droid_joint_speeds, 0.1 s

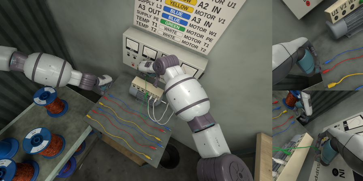R joints 95 26 -75 80 78 -56 -42, 855 36 229, 39 -9 -92, 9 99 -6, 0, tips 26 43 134, 34 67 135, 9 56 79. L joints 113 54 -123 110 38 -48 84, 702 255 72, 0 0 -100, -100 0 0, 7, tips 24 -38 133, 26 -78 135, 9 -54 92. Torso joints 505. Base. Camera 336 -116 879, 49 20 -85, 49 -87 8

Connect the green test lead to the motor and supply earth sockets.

[0.01, -0.01, 0.01, -0.01, 0.01, -0.01, -0.01, 1.00, 0.014, -0.002, -0.008, 0.000, 0.000, 0.000, 0.000, 0.000, 0.000, 0.00, 0.01, 0.00, 0.01, -0.01, 0.00, 0.00, 0.94, 0.000, 0.000, 0.000, 0.000, 0.000, 0.000, 0.000, 0.000, 0.000, 0.000, 0.000, 0.000, 0.00]
